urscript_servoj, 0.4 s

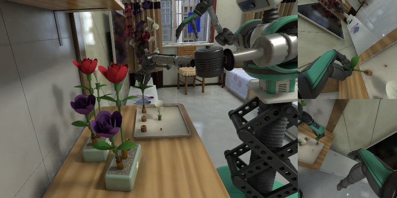R joints 81 73 -29 126 84 -105 44, 403 -279 415, 0 0 -100, 100 0 0, 96, tips 15 -12 123, 21 106 124, 4 106 125, -13 107 122, -28 104 102. L joints 89 21 -86 69 89 -43 -31, 642 -32 159, 28 -2 -96, -32 94 -11, 9, tips 14 -34 125, 23 -58 126, 6 -58 125, -10 -43 56, -22 -42 51. Torso joints 240. Base. Camera 403 986 472, 19 -92 -34, -98 -18 -4
servoj([1.4199, 1.2732, -0.5076, 2.1962, 1.4682, -1.8329, 0.7763]) # right
rq_move(0) # right
set_thumb([0.015, -0.012, 0.123]) # right
set_index([0.021, 0.106, 0.124]) # right
set_middle([0.004, 0.106, 0.125]) # right
set_ring([-0.013, 0.107, 0.122]) # right
set_little([-0.028, 0.104, 0.102]) # right
servoj([1.5501, 0.3670, -1.5094, 1.2055, 1.5587, -0.7428, -0.5412]) # left
rq_move(231) # left
set_thumb([0.014, -0.034, 0.125]) # left
set_index([0.023, -0.058, 0.126]) # left
set_middle([0.006, -0.058, 0.125]) # left
set_ring([-0.010, -0.043, 0.056]) # left
set_little([-0.022, -0.042, 0.051]) # left
set_torso([0.240])
set_base([0.000, 0.000, 0.0000])

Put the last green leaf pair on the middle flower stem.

servoj([1.6425, 0.3968, -1.5120, 1.2604, 1.5897, -0.8003, -0.4845]) # left
rq_move(220) # left
set_thumb([0.014, -0.031, 0.125]) # left
set_index([0.024, -0.060, 0.126]) # left
set_middle([0.006, -0.061, 0.125]) # left
set_ring([-0.011, -0.042, 0.056]) # left
set_little([-0.021, -0.041, 0.051]) # left
set_base([0.000, 0.000, -0.0001])
